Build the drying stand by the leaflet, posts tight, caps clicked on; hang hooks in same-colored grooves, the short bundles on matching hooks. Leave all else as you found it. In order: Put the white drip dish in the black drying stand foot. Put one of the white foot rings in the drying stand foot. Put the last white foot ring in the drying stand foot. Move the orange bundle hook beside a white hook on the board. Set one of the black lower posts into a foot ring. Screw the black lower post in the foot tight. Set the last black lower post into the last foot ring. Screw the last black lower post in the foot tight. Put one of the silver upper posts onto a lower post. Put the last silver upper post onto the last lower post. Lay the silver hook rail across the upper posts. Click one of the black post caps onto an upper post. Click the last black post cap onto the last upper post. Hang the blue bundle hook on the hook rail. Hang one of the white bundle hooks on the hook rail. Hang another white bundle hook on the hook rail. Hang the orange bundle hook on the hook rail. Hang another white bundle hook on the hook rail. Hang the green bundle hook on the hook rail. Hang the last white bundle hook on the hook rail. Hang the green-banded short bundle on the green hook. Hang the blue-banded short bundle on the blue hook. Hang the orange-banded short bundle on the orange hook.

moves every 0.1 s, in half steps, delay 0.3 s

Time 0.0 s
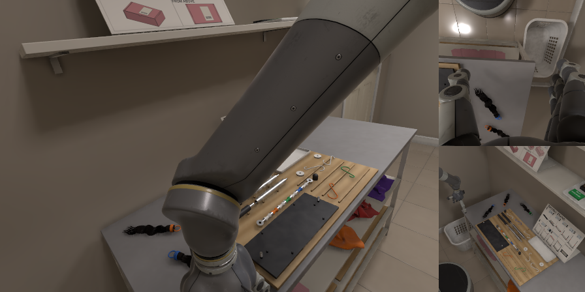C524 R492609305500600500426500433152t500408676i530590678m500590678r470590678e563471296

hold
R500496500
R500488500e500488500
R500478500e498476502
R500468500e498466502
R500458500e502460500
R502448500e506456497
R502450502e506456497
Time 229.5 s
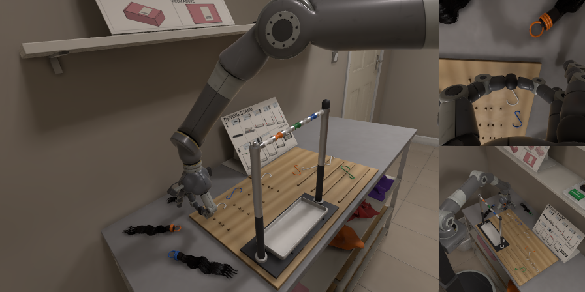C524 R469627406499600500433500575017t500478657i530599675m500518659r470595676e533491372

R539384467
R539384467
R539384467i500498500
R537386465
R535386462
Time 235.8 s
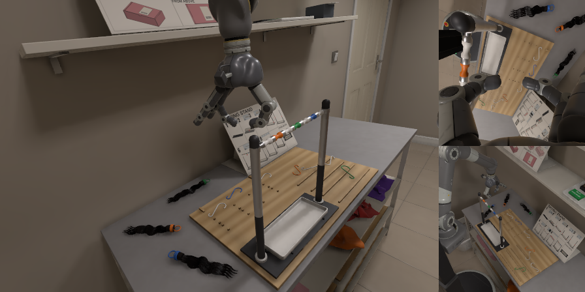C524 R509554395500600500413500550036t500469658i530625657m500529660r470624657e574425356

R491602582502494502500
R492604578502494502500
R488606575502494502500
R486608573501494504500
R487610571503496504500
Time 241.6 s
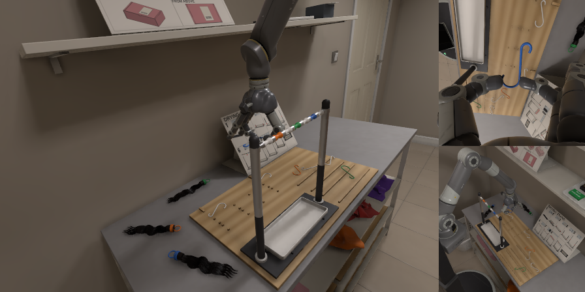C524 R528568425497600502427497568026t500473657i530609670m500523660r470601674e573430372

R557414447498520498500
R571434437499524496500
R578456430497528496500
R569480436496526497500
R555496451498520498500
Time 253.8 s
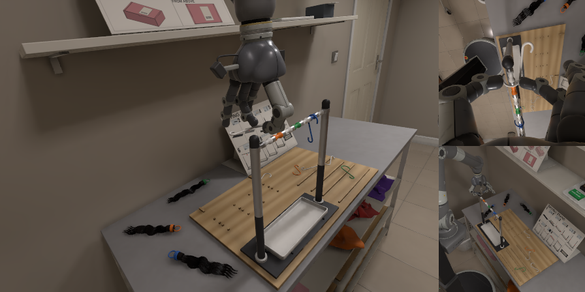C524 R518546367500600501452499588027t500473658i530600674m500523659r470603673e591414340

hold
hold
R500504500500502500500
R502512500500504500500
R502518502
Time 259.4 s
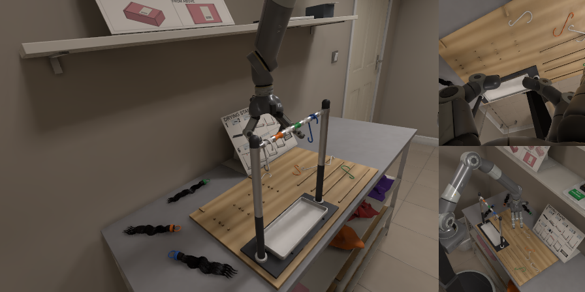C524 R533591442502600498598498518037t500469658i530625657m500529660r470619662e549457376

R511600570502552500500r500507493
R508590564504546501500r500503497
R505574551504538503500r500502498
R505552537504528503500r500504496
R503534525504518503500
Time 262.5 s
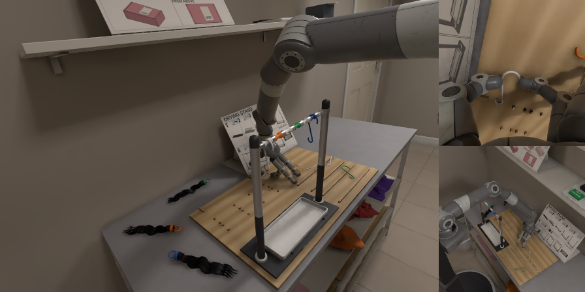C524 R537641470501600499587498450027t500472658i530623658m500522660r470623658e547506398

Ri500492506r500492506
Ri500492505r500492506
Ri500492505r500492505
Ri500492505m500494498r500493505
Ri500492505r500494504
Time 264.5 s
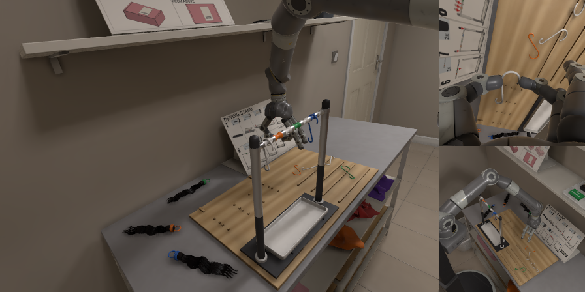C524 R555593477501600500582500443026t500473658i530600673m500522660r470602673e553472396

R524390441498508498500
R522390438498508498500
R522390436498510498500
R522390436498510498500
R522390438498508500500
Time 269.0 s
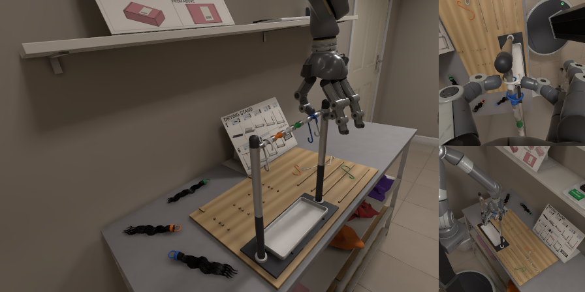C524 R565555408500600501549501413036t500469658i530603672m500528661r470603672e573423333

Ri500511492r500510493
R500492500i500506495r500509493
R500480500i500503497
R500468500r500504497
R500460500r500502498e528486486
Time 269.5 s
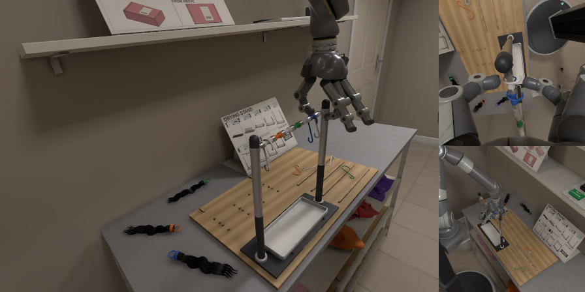C524 R565554409500600501549501413038t500468658i530622659m500529661r470621660e573423332

R498460500i500501499r500501499e528488488
R500464502
R500476500
R500490500
hold
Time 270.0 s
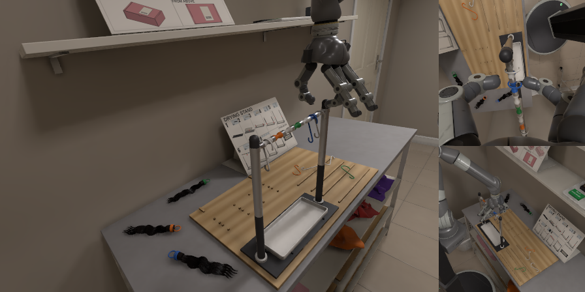C524 R565544409499600501549501413038t500468658i530624657m500529661r470624657e580419328

hold
hold
R502486518500486500500
R505474541500470498500
R510472562498456498500
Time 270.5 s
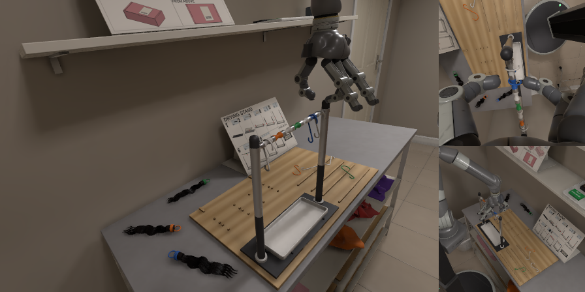C524 R565543409500600501550501413038t500468658i530624657m500529661r470624657e581419327

R513480572498448498500
R513504572500448498500e474514559
R511528566500452498500e439534552
R510550562500456498500e428546555
R511572558500458498500e441546567
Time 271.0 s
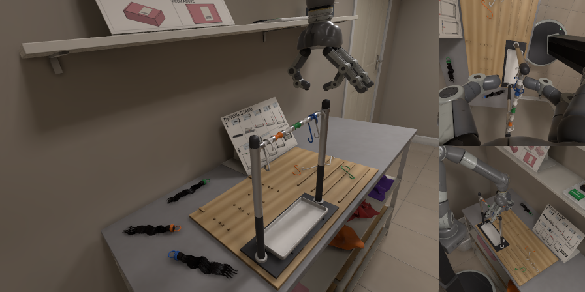C524 R568540427502600500583499444038t500468658i530624657m500529661r470624657e581419341

R513588556500460498500
R513598558500464500500
R509606558502468500500
R505610553502474500500
R502612549502480500500
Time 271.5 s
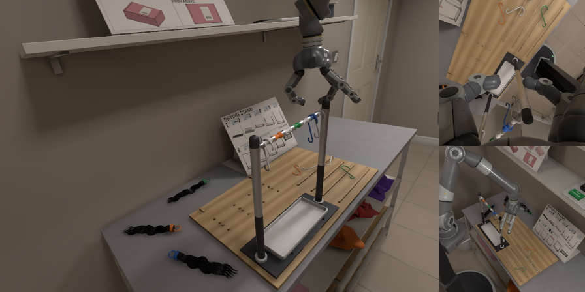C524 R571559441504600499597496476038t500468658i530624657m500529661r470624657e565432363

R500616544502486500500
R497618542502488500500
R495618542504490501500
R495616542504492501500
R497616542502492502500
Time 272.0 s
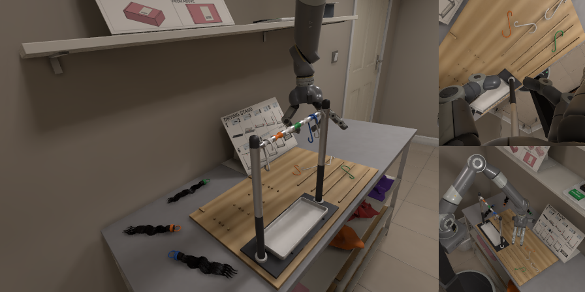C524 R571594456505600498600495497038t500468658i530624657m500529661r470624657e558453386

R497610540502492502500
R498598534504492501500
R497580526504494501500
R498556518
R498534512502498500500
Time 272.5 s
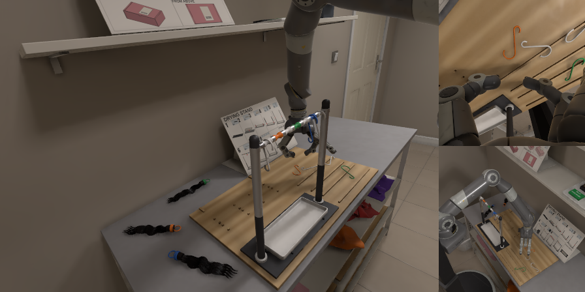C524 R570621466505600499600495505038t500468658i530624657m500529661r470624657e557478403

R499514506
hold
hold
hold
R500522500502492500500
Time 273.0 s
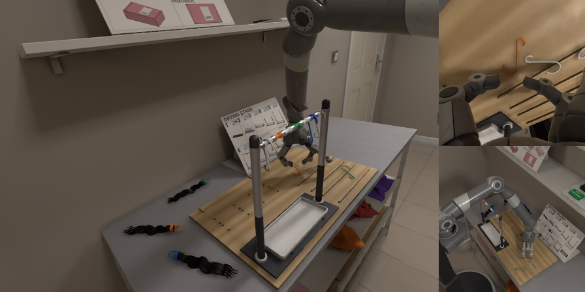C524 R570630469505600499600495507038t500468658i530624657m500529661r470624657e558485406

R500540502502484500500
R500544502502488500500
R499538504
R500528498
R500516500
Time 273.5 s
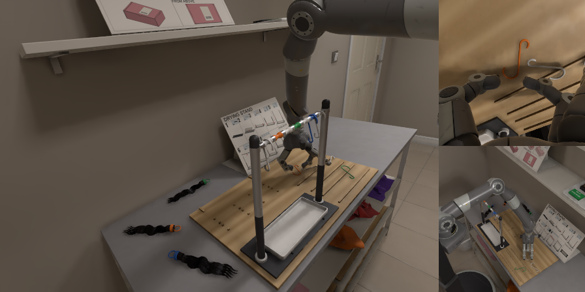C524 R570638470505600501599495515038t500468658i530624657m500529661r470624657e558490408

hold
hold
Rt500504500m500495499
R500502500t500505500m500494499
hold
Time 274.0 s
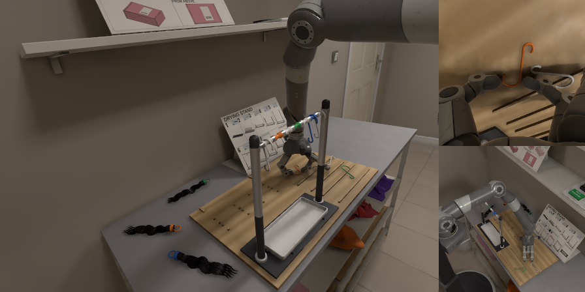C524 R569641470504600501599496515038t500468658i530624657m500529661r470624657e559493409

Rt500504500m500495500
Rm500495500
Rt500503500m500499500
Rt500500499i500499501m500498499r500499501
Rt500501498i500494505m500495497r500494505
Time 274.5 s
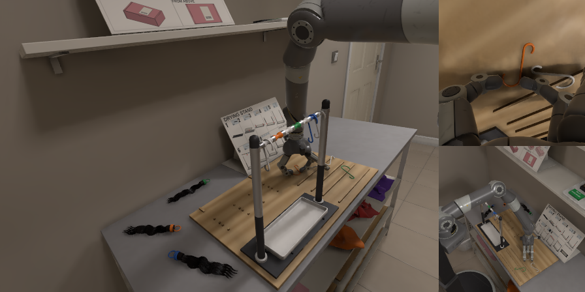C524 R569641470504600501599496515027t500472658i530624657m500523660r470624657e559493409

Rt500501499i500493506r500493506
Rt500503499i500492506m500494498r500492506
Ri500492506r500492506
Ri500492506r500492506
Ri500492505m500495498r500492505
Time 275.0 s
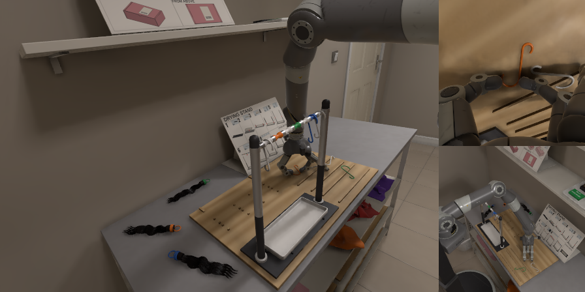C524 R569641470504600501599496514027t500471657i530617663m500522660r470617663e559493409

R502498498i500492505r500492505
R500482498i500492505r500492505
R496462497500498502500i500492505r500492505
R493450491500492500500i500493504r500493504
R488446482498484500500
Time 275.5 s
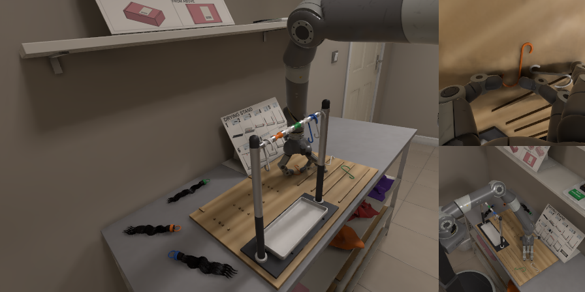C524 R569638469504600501599495515027t500472657i530606671m500522660r470606670e558492409

R474438466498470500500
R464428451498456500500
R455416440496448499500
R452410433496446499500
R453408431496448499500
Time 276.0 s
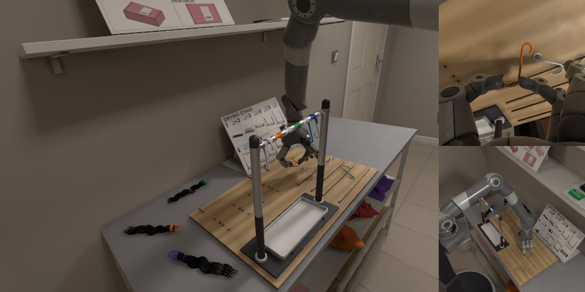C524 R564623462504600502593496537027t500472657i530600674m500522660r470601673e558474402

R453406431496450499500
R453406429496456499500
R453408429496462499500
R453408429496466499500
R455408430496470499500
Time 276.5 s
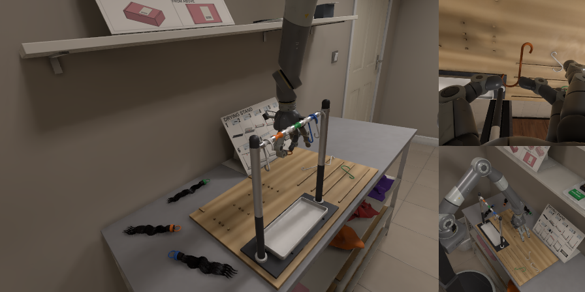C524 R551597443502600502565497576027t500472657i530600674m500522660r470601673e559449384

R455408430496472499500
R455408430498472500500
R455408431498472498500
R455408430498472498500
R455412428498470500500
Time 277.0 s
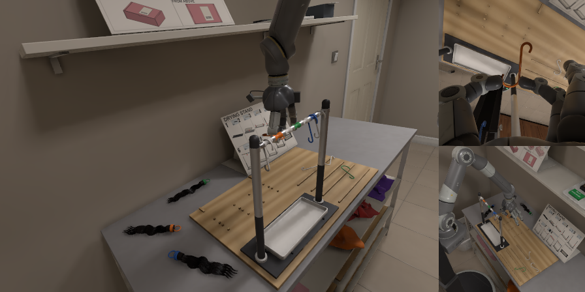C524 R539571424501600502539498592027t500472657i530600674m500522660r470601673e568430362

R460418422496466499500
R467432411496456497500
R475448400498448498500
R484462391498440500500
R491474388498436500500
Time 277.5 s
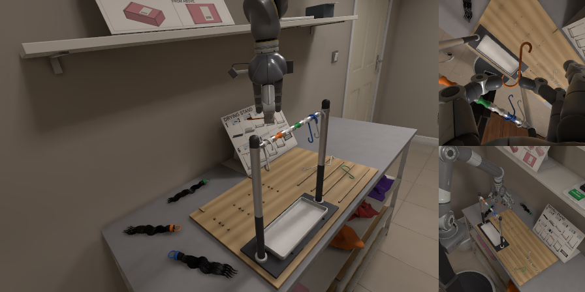C524 R527547399501600501501499600026t500472657i530600674m500522660r470601673e583418347

R496490405498444500500
R497504429498458500500
R497518461498476500500
R498524488498492500500
R498518498
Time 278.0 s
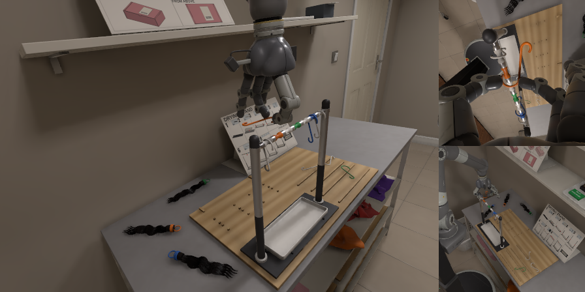C524 R525544374500600501453499588026t500472657i530600674m500522660r470601673e595413341

hold
hold
hold
R501506504500502500500
R501512506500504500500
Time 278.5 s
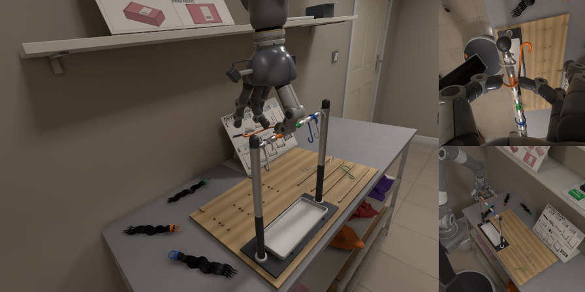C524 R525547373500600501452500588026t500472657i530600674m500522660r470601673e593414341

R501516504500504500500
R502518500
R502518500
R500516502
R504516503
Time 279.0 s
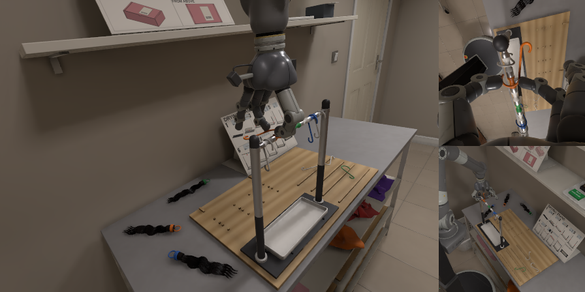C524 R525550374500600501454500589026t500472657i530600674m500522660r470601673e591415341

R507516505
R511514509
R513510512
R509506507t500502500i500502499m500496498r500501499
Ri500505497m500497498r500505497
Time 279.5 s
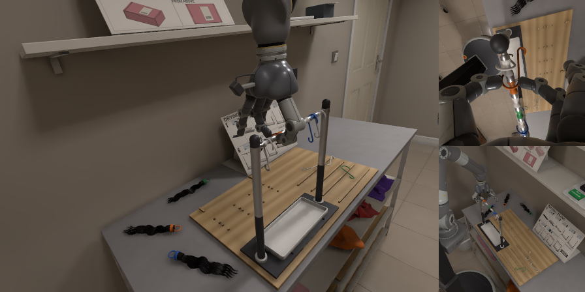C524 R527555376500600501454500589027t500472658i530600674m500522660r470601673e588415342

Ri500507496r500507496
Ri500507496m500497499r500507496
Rt500502499i500503498m500498499r500503498
Rt500501500i500498501m500499500r500498501
Rt500499500i500496502m500501500r500496502
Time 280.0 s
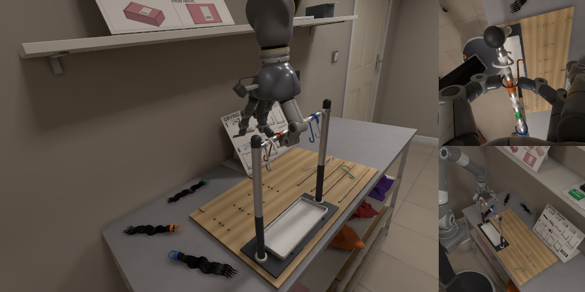C524 R528555376500600501454500589027t500471658i530607670m500522659r470607670e588415342

Rt500497500m500502500
Rt500496500m500504500
Rt500495500i500499501m500504500r500499501
Rt500498500i500503499m500505500r500503499
Ri500511493r500510494
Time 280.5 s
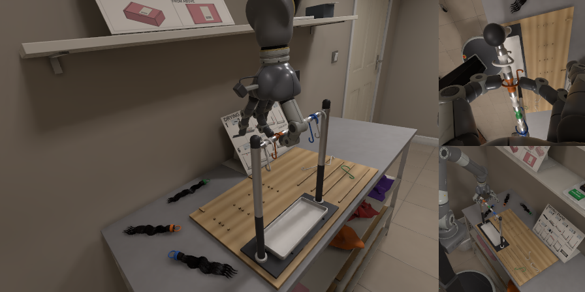C524 R528555376500600501454500589032t500469658i530604671m500524659r470604671e588416342

Rt500501500i500514490r500514491
Ri500514489r500514490
R500498500i500510492r500511492
R500486500t500501500r500507494
R500472502i500503498
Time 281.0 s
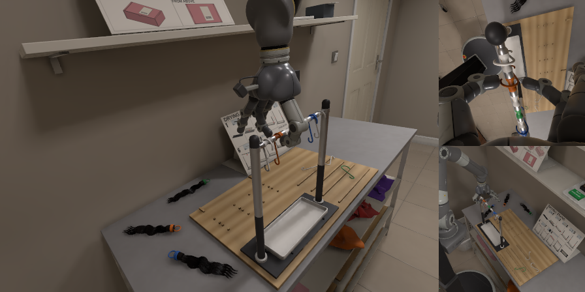C524 R528555376500600501454500589037t500468658i530617663m500528660r470617663e588416342

R500462502i500503498r500501499
R500458500r500503497
R500462498r500503497
R500470500r500505496
R500484500
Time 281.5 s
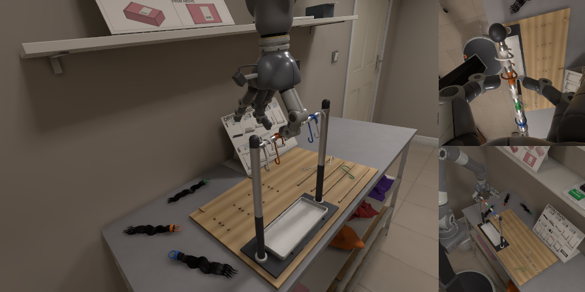C524 R528546376500600501454499589037t500469658i530625657m500529660r470621660e594413342

hold
R500500500
hold
R501500504
R507500523500502500500
R514500548500506500500
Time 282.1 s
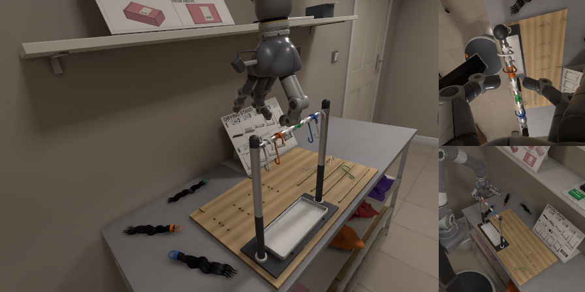C524 R528543376500600501454499589037t500469658i530625657m500529660r470623658e597413342

R520502577500508500500
R528502596502510500500
R530508609502512500500
R534516613504512501500
R534530609504512501500
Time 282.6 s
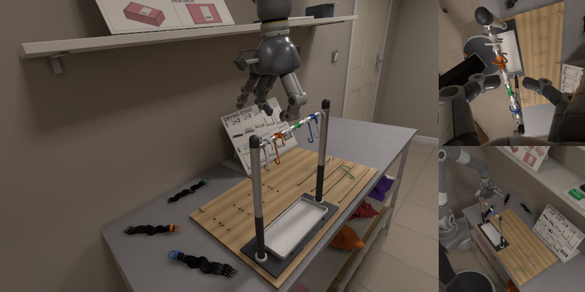C524 R532543392500600501459499591037t500469658i530625657m500529660r470623658e595413345

R535544603504514503500
R534560597504516503500e445532547
R536572592504516501500
R539580586506514501500
R544586578506512503500
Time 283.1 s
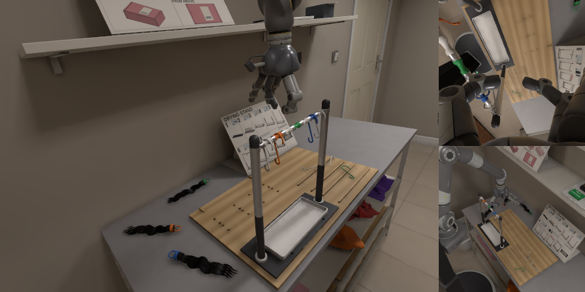C524 R540552419500600503470498595037t500469658i530625657m500529660r470623658e583420357

R551588569504510503500
R556588562504506503500
R561590558504504503500
R565592555
R568590551502502502500
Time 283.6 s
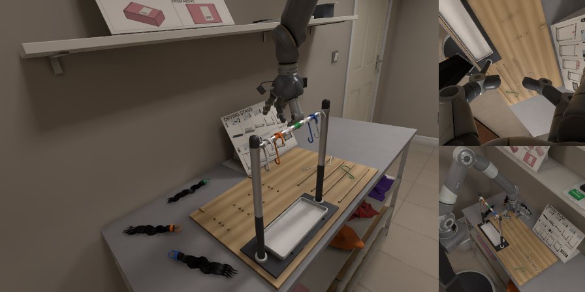C524 R555577443500600505481495598037t500469658i530625657m500529660r470623658e573433378

R568590549
R570592550502502500500
R568592551504504501500
R566590551
R566588549
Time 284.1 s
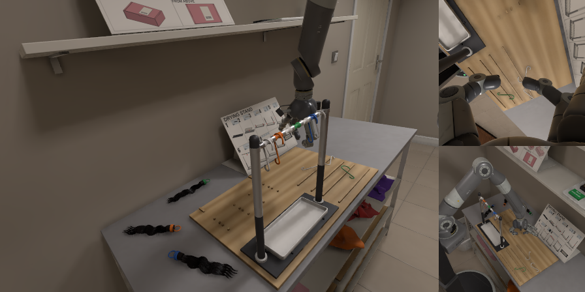C524 R572600456500600505483495598037t500469658i530625657m500529660r470623658e577450403

R559578544502502502500
R548566537
R533546525
R520530515
R509514509
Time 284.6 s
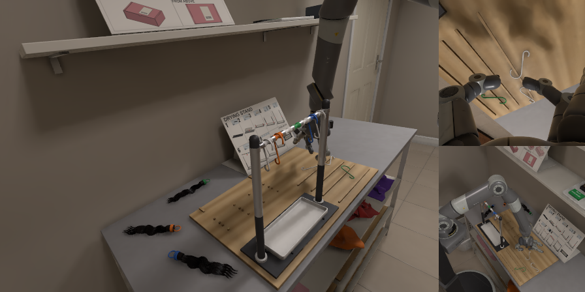C524 R591626471499600505486495599037t500469658i530625657m500529660r470623658e589469421

hold
hold
hold
hold
R500518500
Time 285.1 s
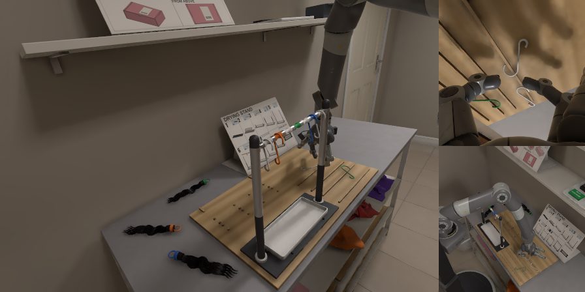C524 R594630473499600506486494599037t500469658i530625657m500529660r470623658e592473423

R498538500
R498544500502502500500
R498538502
R500528500
R502516500
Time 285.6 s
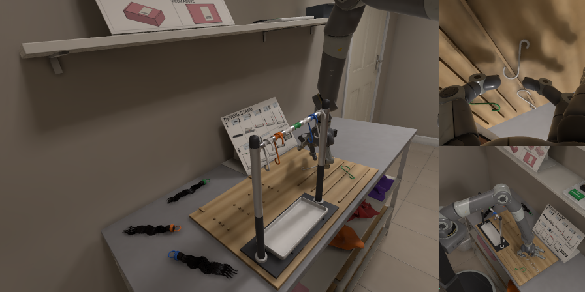C524 R593635473499600506486494599037t500469658i530625657m500529660r470623658e592478425

R502508500
R500502500
hold
hold
Rt500505500m500496500r500501499
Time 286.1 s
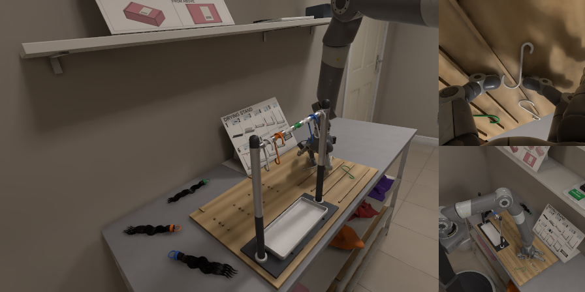C524 R593641473499600507487493599036t500469658i530625657m500529660r470623658e592482427

hold
Rm500496500
Rt500503500m500496500r500502498
Rt500498500m500499500
Rt500500499i500498501m500498499r500501499
Rt500501499i500493506m500496498r500497502
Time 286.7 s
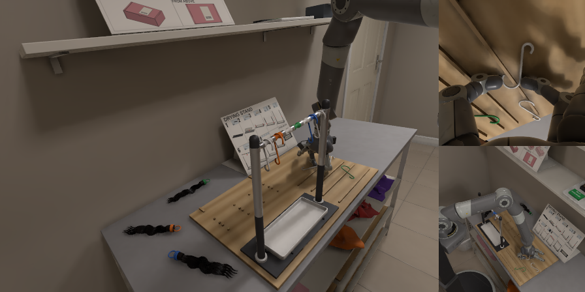C524 R593641473499600507487493599029t500472658i530625657m500524660r470622659e592482427

Ri500493506r500494505
Rt500503499i500492506m500496499r500494505
Ri500492506r500496503
Ri500492506r500497502
Ri500492505
Ri500492505r500497502
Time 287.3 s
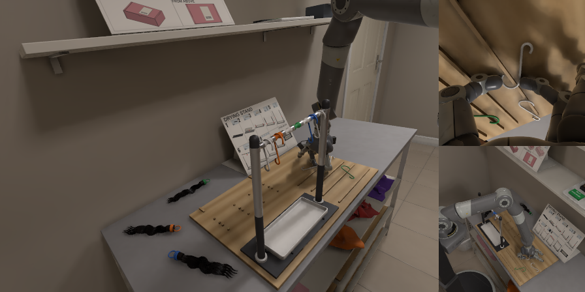C524 R593641473499600507487493599028t500472657i530614665m500523659r470613667e592482427

R500490500i500492504r500496502
R498470500i500493504r500496502
R495454495t500503499r500496502
R491448491498498500500i500497502r500495503
R478442485498496498500m500496499r500494503
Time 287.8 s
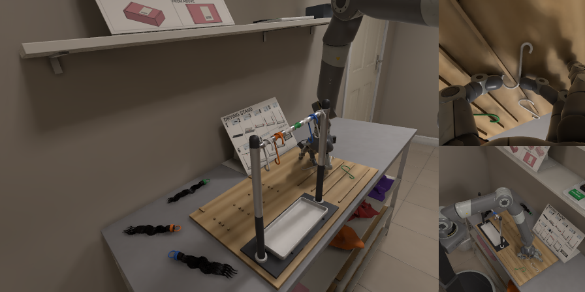C524 R593636473499600507487493599028t500472657i530602672m500523659r470607670e592479426

R461430477498496498500
R450416469498494500500
R444406464498492500500r500498501
R441402460498492498500
R439402458496492497500
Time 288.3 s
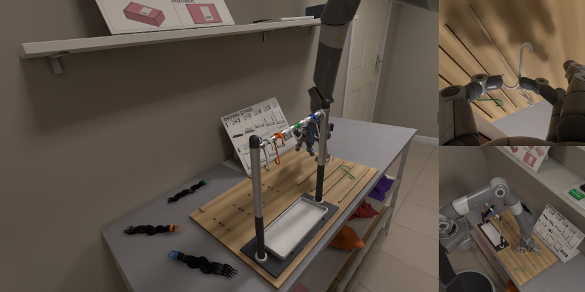C524 R585619468499600507483493598028t500472657i530600674m500523659r470601673e586463417

R439402458496492499500
R441402456496492499500
R442404452496490497500
R440404448496488497500
R441404446496488497500
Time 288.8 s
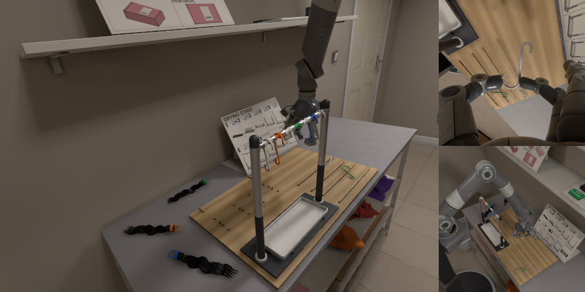C524 R567589455499600505474494596028t500472657i530600674m500523659r470600674e579442396

R445406446496488497500
R445408444494488497500
R445412440494488497500
R452418433496488499500
R464426423496488499500
